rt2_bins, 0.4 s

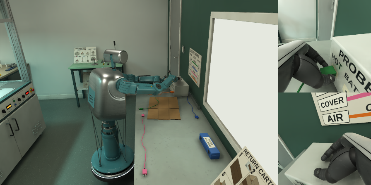R 804 -21 141, 26 80 -53, 95 -31 0, 13, tips 15 27 124, 15 66 125, 7 43 73. L 773 72 56, 64 -28 -71, -42 -91 -2, 11, tips 16 -30 125, 15 -67 126, 7 -46 62. Base. Camera -503 -1580 867, 44 81 -39, 87 -50 -5

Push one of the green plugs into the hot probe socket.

0 71 101 131 124 128 164 199 128 127 128 128 129 128 128 128 129 119 132 141 127 127 127 203 128 135 128 128 122 128 128 128 130 128 128 128
